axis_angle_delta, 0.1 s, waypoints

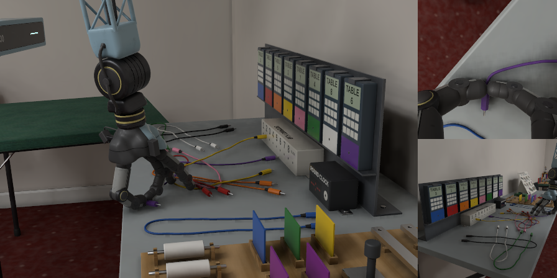R 521 -231 6, 8 10 -99, 63 77 13, 0, tips 0 -12 158, 30 106 170, 0 9 160, -30 107 170. Base. Camera 705 -1193 411, -5 96 -27, 100 4 -3

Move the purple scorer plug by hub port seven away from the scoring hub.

position: 0.0 0.1 0.1; rotation: -0.08 -1.00 0.05 0.2; gripper: 2.5; thumb: 0.0 -1.3 0.0; index: 0.0 1.6 -1.1; middle: 0.0 1.6 0.0; ring: 0.0 1.8 -1.3
base: 0.0 0.0 0.0
